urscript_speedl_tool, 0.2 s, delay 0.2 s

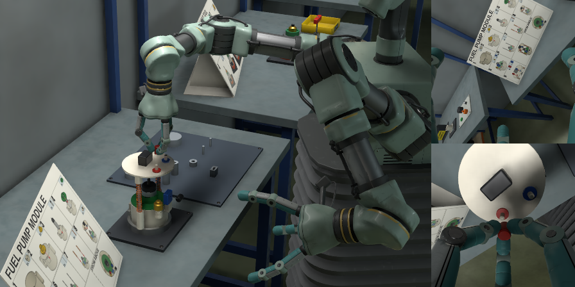R -127 816 1567, -5 100 -2, 100 4 -2, 10, tips 0 -12 146, 12 7 146, -11 7 146. L 95 731 1074, -86 37 36, 50 41 77, 142, tips 0 82 147, 71 -41 147, -71 -41 147. Base. Camera 1062, 1 46 89, 100 -2 0

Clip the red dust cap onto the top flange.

speedl(in_tool([0.004, -0.001, 0.005, 0.00, 0.00, 0.00]), a=5) # right
rq_move(255) # right
set_thumb([0.000, 0.000, 0.000]) # right
set_index([0.000, 0.000, 0.000]) # right
set_middle([0.000, 0.000, 0.000]) # right
speedl(in_tool([0.004, 0.003, 0.000, 0.00, 0.00, 0.00]), a=5) # left
rq_move(0) # left
set_thumb([0.000, 0.000, 0.000]) # left
set_index([0.000, 0.000, 0.000]) # left
set_middle([0.000, 0.000, 0.000]) # left
set_base([0.000, 0.000, 0.00])
